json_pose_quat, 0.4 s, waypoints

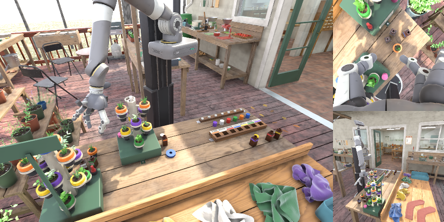R 218 -617 993, 11 -31 -94, -94 -33 0, 63, tips 0 -44 176, 30 124 157, 0 42 178, -30 122 159. Base. Camera 965 -741 1520, -66 51 -55, 62 78 -2
{"arm": {"position": [0.218, -0.617, 0.993], "rotation": [0.098, 0.805, -0.568, 0.137], "gripper": 0.063, "thumb": [0.000, -0.044, 0.176], "index": [0.030, 0.124, 0.157], "middle": [0.000, 0.042, 0.178], "ring": [-0.030, 0.122, 0.159]}, "base": [0.000, 0.000, 0.000]}

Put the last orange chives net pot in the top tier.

{"arm": {"position": [0.176, -0.658, 0.871], "rotation": [0.124, 0.828, -0.505, 0.207], "index": [0.030, 0.124, 0.158], "ring": [-0.030, 0.126, 0.155]}}
